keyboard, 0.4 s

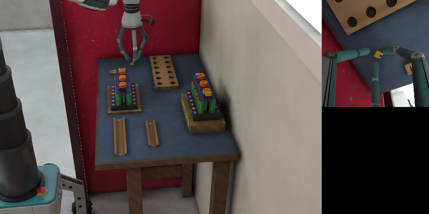R -114 778 1555, 0 100 0, -75 0 -66, 31, tips 0 -22 200, 19 11 200, -19 11 200. Camera 804, 0 55 84, 100 1 0

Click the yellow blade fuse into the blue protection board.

> f7 x1
